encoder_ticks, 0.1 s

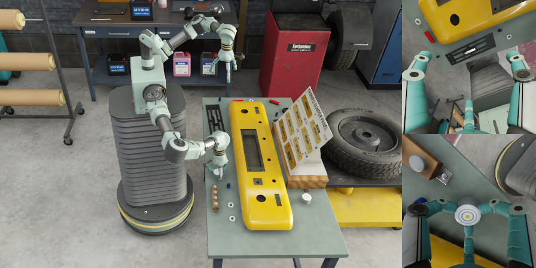R joints 103 86 -122 121 -126 88 101, 327 -449 18, -1 -1 -100, 0 100 -1, 39, tips 0 -30 133, 23 13 132, -23 13 132. L joints 122 11 -91 83 -101 121 -57, 453 -2 353, 0 0 -100, 0 -100 0, 142, tips 0 82 147, 71 -41 147, -71 -41 147. Torso joints 324. Base. Camera -18 -1686 1382, 15 75 -65, 98 -18 2
3217,3024,665,3429,620,3049,3196,39,0,-30,133,23,13,132,-23,13,132,3435,2172,1010,2996,899,3429,1396,142,0,82,147,71,-41,147,-71,-41,147,324,0,0,2048

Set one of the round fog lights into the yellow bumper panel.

3220,3025,667,3429,621,3055,3193,24,0,-14,124,3,1,118,-3,1,118,3435,2173,1010,2996,899,3429,1397,142,0,82,147,71,-41,147,-71,-41,147,324,0,0,2048
